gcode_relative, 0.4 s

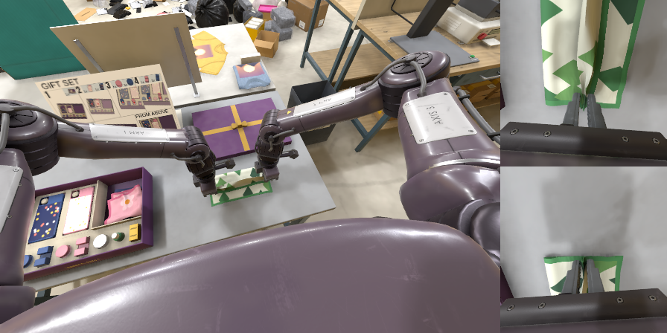R 430 -159 15, 0 0 -100, -100 -2 0, 10. L 429 56 15, 0 1 -100, -100 -1 0, 11. Base. Head -14 60. Camera 120 -17 686, 48 -12 -87, -24 -97 0

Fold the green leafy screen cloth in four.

T1 G91 G1 X-2.1 Y-0.5 Z0.9 A0.0 B0.0 C0.0 S16.4
T2 G91 G1 X-1.9 Y0.3 Z-0.3 A0.0 B0.0 C0.0 S16.2
